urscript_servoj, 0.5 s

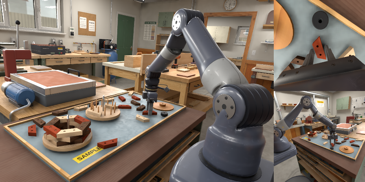R joints 30 58 70 0 52 -78, 530 -269 906, 0 0 -100, -74 67 -1, 38. Torso joints 585. Base. Camera -10 536 1286, 60 -75 -27, -77 -64 7
servoj([0.5197, 1.0106, 1.2186, -0.0033, 0.9064, -1.3534])
rq_move(167)
set_torso([0.585])
set_base([0.000, 0.000, 0.0000])

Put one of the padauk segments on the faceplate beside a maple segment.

servoj([0.5194, 1.0106, 1.2172, -0.0038, 0.9088, -1.3551])
rq_move(255)
set_base([0.000, 0.000, 0.0001])
